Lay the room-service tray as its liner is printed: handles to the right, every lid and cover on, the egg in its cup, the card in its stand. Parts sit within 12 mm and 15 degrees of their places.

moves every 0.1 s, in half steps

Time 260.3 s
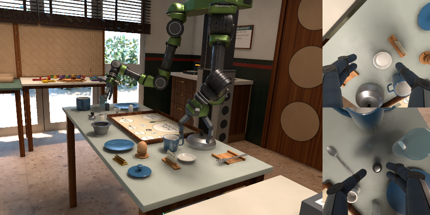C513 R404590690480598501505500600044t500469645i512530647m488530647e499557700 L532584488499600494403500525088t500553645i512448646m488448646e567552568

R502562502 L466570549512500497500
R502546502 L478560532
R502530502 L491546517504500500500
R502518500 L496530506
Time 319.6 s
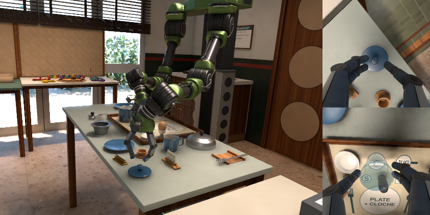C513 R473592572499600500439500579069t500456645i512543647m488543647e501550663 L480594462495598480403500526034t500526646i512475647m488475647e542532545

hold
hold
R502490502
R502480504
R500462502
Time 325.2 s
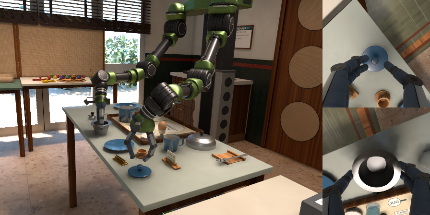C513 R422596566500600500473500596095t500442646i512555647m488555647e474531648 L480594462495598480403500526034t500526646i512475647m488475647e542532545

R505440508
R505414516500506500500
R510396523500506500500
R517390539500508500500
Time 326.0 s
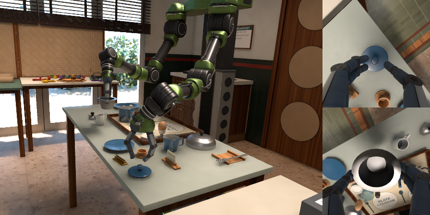C513 R428565581500600499483501599095t500442646i512555646m488555647e480540657 L480594462495598480403500526034t500526646i512475647m488475647e542532545

R547462611500514500500
R549480617500514500500
R551494618502514498500
R549504619502514498500
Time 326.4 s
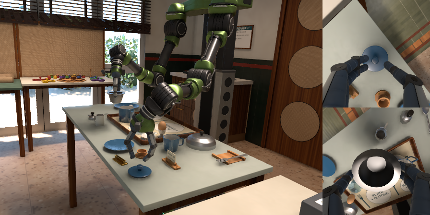C513 R437562601500600499492501600095t500442646i512555646m488555647e489549669 L480594462495598480403500526034t500526646i512475647m488475647e542532545

R549510617502512498500
R547520613502510500500
R544528603502508500500
R537536583
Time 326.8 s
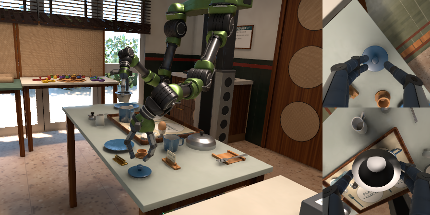C513 R445565620499600499498501600095t500442646i512555646m488555647e500555682 L480594462495598480403500526034t500526646i512475647m488475647e542532544

R525540560500504498500
R515536535
R505528518
hold
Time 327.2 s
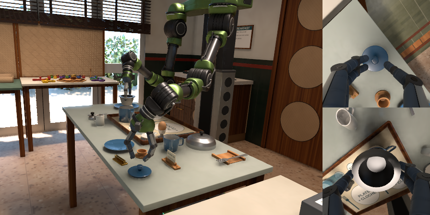C513 R447572626500600499499501600095t500442646i512555646m488555647e507557689 L480594462495598480403500525034t500526646i512475647m488475647e542531544

R500506504
hold
R502500502
hold
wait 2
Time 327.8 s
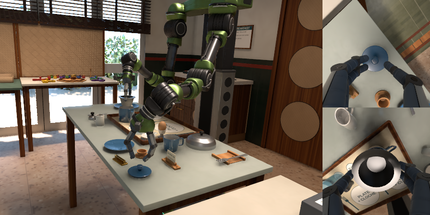C513 R447572626500600500499501600095t500442646i512555646m488555647e508558690 L480594462495598480403500526034t500526646i512475647m488475647e542531544

R500504504
R498512504
R498526504502500500500
R498540504
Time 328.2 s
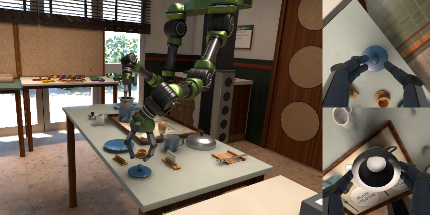C513 R447575626500600500499500600095t500442646i512555646m488555647e508558690 L480594462495598480403500526034t500526646i512475647m488475647e542531544

R500554502
R500560502500502502500
R502552502
R502540504
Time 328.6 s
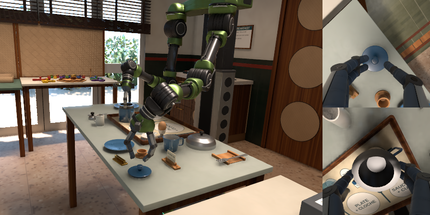C513 R447584626500600501500499600095t500442646i512555646m488555647e511558692 L480594462495598480403500526034t500526646i512475647m488475647e542531544

R502526504
R500518502
R500510502
R500506502t500506501i500495501m500495501
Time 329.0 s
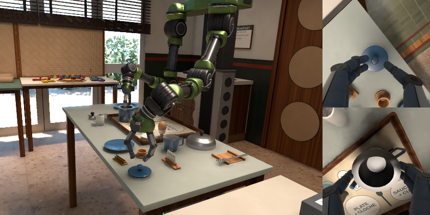C513 R447588626500600501500499600095t500442646i512555646m488555647e513558693 L480594462495598480403500525034t500526646i512475647m488475647e542531544

Rt500502500i500498500m500498500
Rt500499500i500501500m500501500
Rt500498500i500502500m500502500
Rt500497500i500503500m500503500
Rt500496500i500504500m500504500
Rt500494500i500508500m500507500
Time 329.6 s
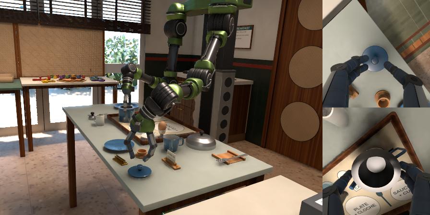C513 R447589626500600501500499600104t500438646i512558647m488559647e513558693 L480594462495598480403500526034t500526646i512475647m488475647e542531544

Rt500496500
hold
hold
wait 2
R500492502
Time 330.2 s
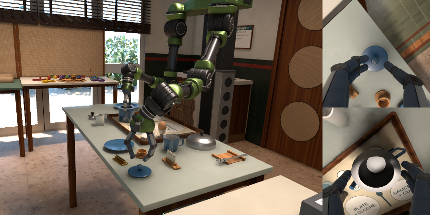C513 R447588626500600501500499600112t500434646i512564647m488564647e513558693 L480594462495598480403500526034t500526646i512475647m488475647e542531544

R500482502
R496470502500498500500
R488462503
R466466505500494500500
